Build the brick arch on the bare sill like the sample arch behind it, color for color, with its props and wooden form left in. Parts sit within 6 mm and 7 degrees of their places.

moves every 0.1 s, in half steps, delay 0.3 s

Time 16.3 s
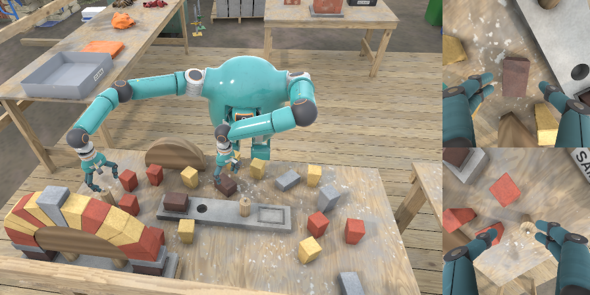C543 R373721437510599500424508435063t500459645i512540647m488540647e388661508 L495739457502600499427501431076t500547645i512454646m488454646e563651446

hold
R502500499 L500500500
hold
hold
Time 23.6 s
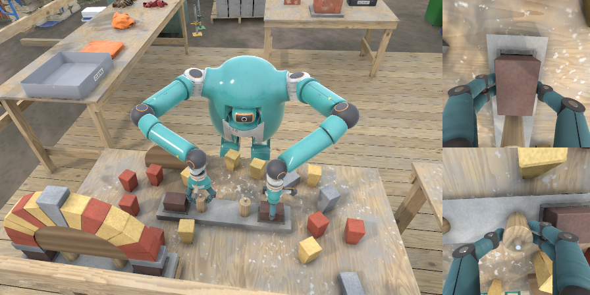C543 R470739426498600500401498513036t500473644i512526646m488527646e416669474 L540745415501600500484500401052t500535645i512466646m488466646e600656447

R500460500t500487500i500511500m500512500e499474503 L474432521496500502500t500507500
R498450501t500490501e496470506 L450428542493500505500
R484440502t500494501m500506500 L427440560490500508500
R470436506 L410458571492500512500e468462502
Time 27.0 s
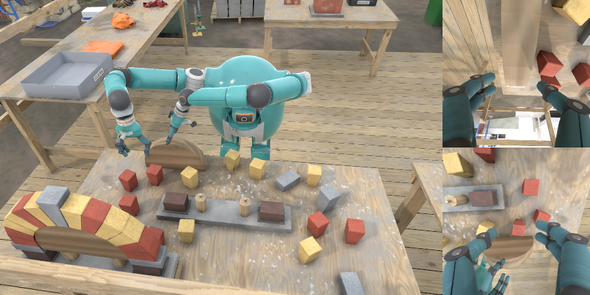C543 R411689446500600500401500514064t500459646i512540646m488540646e389649515 L433715497456590507484499401069t500544645i512457646m488458646e527644466

L502544499t500494499i500505499m500505499
L502526499t500482495i500513497m500513497
L500512500t500472490i500522494m500521494
L500508500t500471490i500523494m500522494
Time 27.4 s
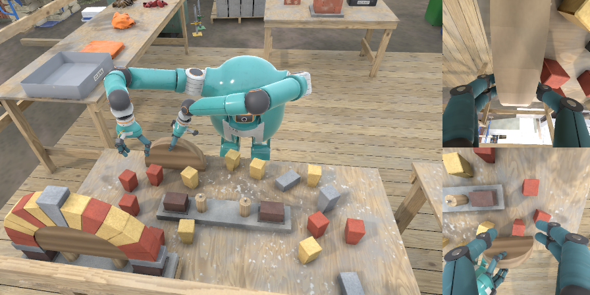C543 R411689446500600500401500514064t500459646i512540646m488540646e389649515 L434728497456590507483500401047t500533645i512468647m488468647e526650465

Lt500470489i500525493m500524493
L500504500
L500494500
L500480500
L500450500
L501426502
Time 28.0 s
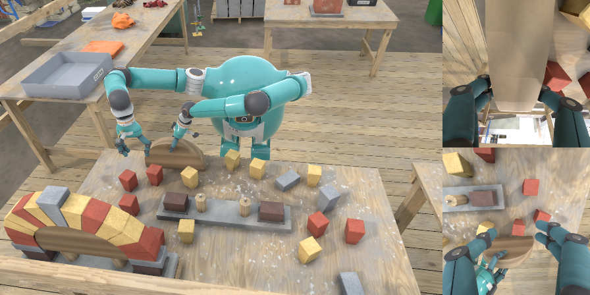C543 R411689446500600500401500514064t500459646i512540646m488540646e389649515 L434729497456590507483500401044t500530644i512469646m488469646e525652464

L501442502
L503466501
hold
hold
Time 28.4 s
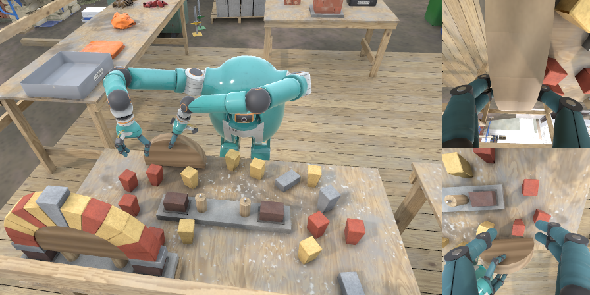C543 R411689446500600500401500514064t500459646i512540646m488540646e389649515 L434721497457590507483499401044t500530644i512469646m488469646e527648465

hold
L503482497502500499500
L509466490504500498500
L525448472508498494500
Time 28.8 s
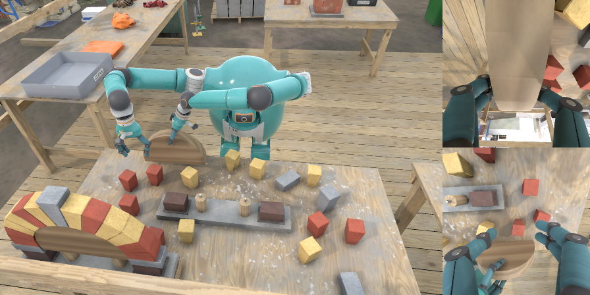C543 R411689446500600500401500514064t500459646i512540646m488540646e389649515 L435718497457590507483500401044t500530644i512469646m488469646e527646465

L542436455511498491500
L556432436515496489500
L565438426515496489500
L571444419512498493500
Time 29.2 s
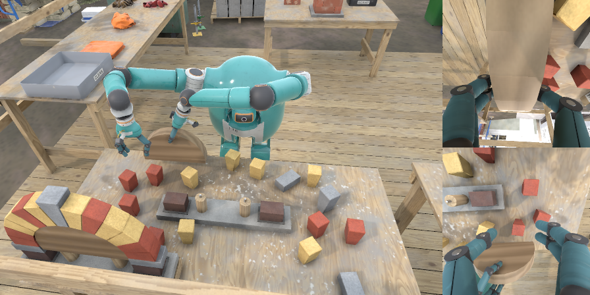C543 R411689446500600500401500514064t500459646i512540646m488540646e389649515 L437712494459591510484503401044t500530644i512469646m488469646e531645463

L572448416508500494500
L571454415505500496500
L570460413
L570464413500500500500
